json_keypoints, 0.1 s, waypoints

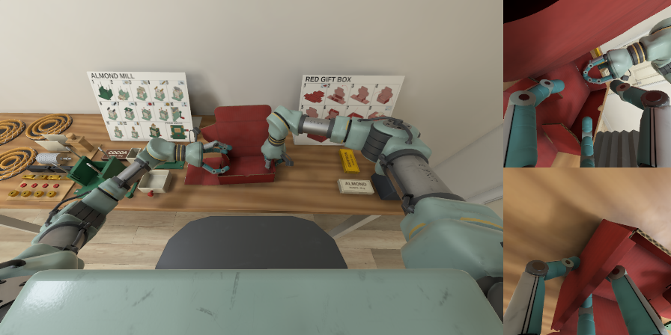R 517 -77 29, 0 7 -100, -6 100 7, 3, tips 0 -19 143, 4 0 145, -5 -1 145. L 510 101 100, 16 -94 -30, 4 -30 95, 78, tips 0 47 147, 41 -24 147, -40 -23 146. Base. Head 0 55. Camera 95 1 617, 57 0 -82, 0 -100 0
{"right": {"points": [517.0, -85.3, 148.9, 517.4, -88.4, 28.4, 516.0, -65.4, 30.0], "thumb": [0.0, -19.5, 143.0], "index": [3.9, -0.5, 145.1], "middle": [-5.1, -0.5, 144.6]}, "left": {"points": [491.1, 213.5, 135.9, 512.1, 86.0, 146.4, 507.7, 115.2, 53.1], "thumb": [0.0, 47.0, 146.5], "index": [40.7, -23.6, 147.1], "middle": [-40.4, -23.2, 146.4]}, "base": [0.0, 0.0, 0.000], "head": [-0.002, 0.961]}

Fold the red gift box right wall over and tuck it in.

{"right": {"points": [518.0, -77.8, 139.8, 519.0, -108.4, 20.3, 516.0, -51.5, 19.3], "thumb": [0.0, 3.9, 127.6], "index": [-33.1, -19.5, 106.1], "middle": [31.8, -17.9, 107.5]}, "left": {"points": [492.4, 213.3, 126.3, 513.8, 83.7, 142.2, 507.2, 117.6, 36.1], "thumb": [0.0, 47.2, 146.5], "index": [48.0, -43.7, 145.6], "middle": [-40.1, -28.6, 146.4]}, "base": [0.0, -0.1, -0.001], "head": [0.001, 0.960]}
